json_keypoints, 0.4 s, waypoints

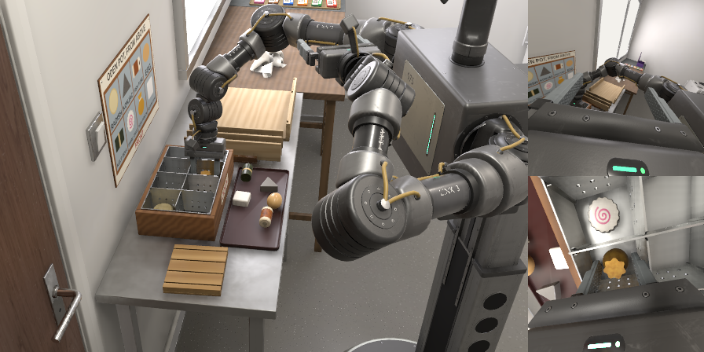R 572 -368 61, 6 20 -98, 96 -27 0, 53. L 322 -52 596, 9 -99 -7, -100 -9 -2, 110. Base. Camera 633 1022 1068, -13 -80 -58, -99 16 1
{"right": {"points": [565.0, -392.0, 178.4, 536.7, -357.8, 61.1, 607.0, -377.2, 61.2]}, "left": {"points": [311.2, 67.2, 604.0, 257.6, -58.0, 594.5, 387.0, -46.1, 596.6]}, "base": [0.0, 0.0, 0.000]}

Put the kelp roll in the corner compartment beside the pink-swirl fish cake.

{"right": {"points": [556.9, -395.4, 245.1, 531.3, -359.3, 127.8, 600.1, -383.6, 128.0]}, "left": {"points": [310.9, 67.2, 604.0, 257.3, -57.9, 594.5, 386.7, -46.0, 596.7]}, "base": [0.1, 0.0, 0.000]}
